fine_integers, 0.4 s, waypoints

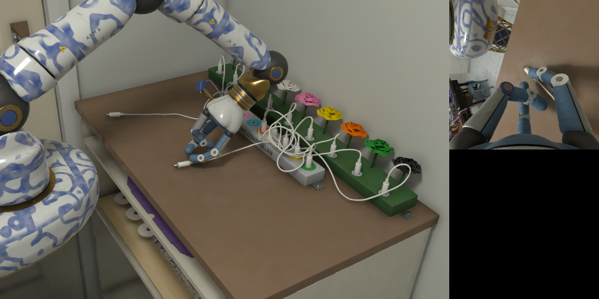R 437 -3 890, -71 13 -69, 68 -13 -72, 26, tips 0 28 103, 15 8 147, -15 9 147. Base. Camera -67 -922 1585, 45 70 -55, 85 -52 4
43717,-338,89027,-18770,-15609,6618,2611,0,2839,10257,1491,841,14685,-1540,864,14660,0,0,0

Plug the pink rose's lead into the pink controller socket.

42984,-209,86930,-18767,-15594,6633,2560,0,2844,10207,1484,840,14689,-1535,860,14664,-10,12,2
